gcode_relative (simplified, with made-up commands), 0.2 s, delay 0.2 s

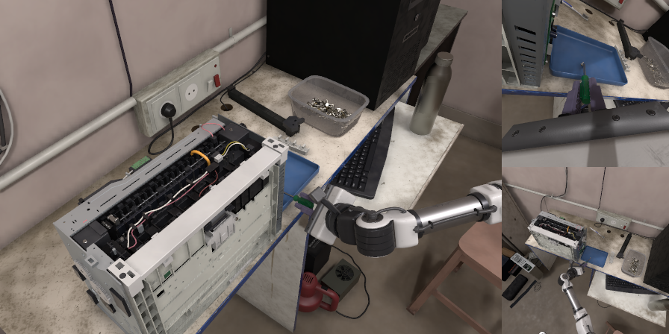R 826 -68 804, 82 -32 -46, 2 -80 60, 15. Camera 543 493 1521, 44 -57 -70, -80 -60 -1

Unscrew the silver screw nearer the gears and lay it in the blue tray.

G91 G1 X0.0 Y0.1 Z0.0 A0.0 B0.1 C-0.1 S0.0
